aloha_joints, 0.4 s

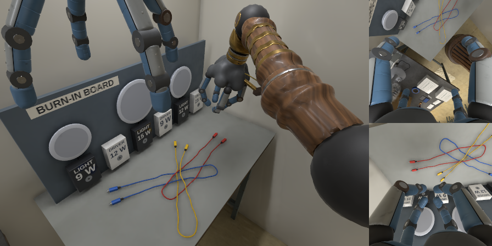R joints -65 92 79 109 -84 -87 -86, 711 -105 244, 28 -1 -96, 71 68 20, 32, tips 0 -28 178, 24 0 178, 0 24 178, -24 0 178. L joints 56 117 -67 95 -60 108 -41, 619 280 500, 0 0 -100, 0 -100 0, 195, tips 0 110 179, 110 0 179, 0 -110 179, -110 0 179. Torso joints 246. Camera 347 397 616, 57 -55 -60, -68 -73 2
[0.975, 2.036, -1.174, 1.650, -1.050, 1.884, -0.715, 1.00, 0.000, 0.110, 0.179, 0.110, 0.000, 0.179, 0.000, -0.110, 0.179, -0.110, 0.000, 0.179, -1.138, 1.600, 1.382, 1.895, -1.466, -1.523, -1.502, 0.16, 0.000, -0.028, 0.178, 0.024, 0.000, 0.178, 0.000, 0.024, 0.178, -0.024, 0.000, 0.178, 0.246]

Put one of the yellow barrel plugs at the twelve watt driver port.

[0.975, 2.035, -1.174, 1.653, -1.051, 1.883, -0.714, 1.00, 0.000, 0.110, 0.179, 0.110, 0.000, 0.179, 0.000, -0.110, 0.179, -0.110, 0.000, 0.179, -1.157, 1.530, 1.416, 1.850, -1.405, -1.433, -1.303, 0.17, 0.000, -0.027, 0.179, 0.026, 0.000, 0.178, 0.000, 0.026, 0.178, -0.026, 0.000, 0.178, 0.248]
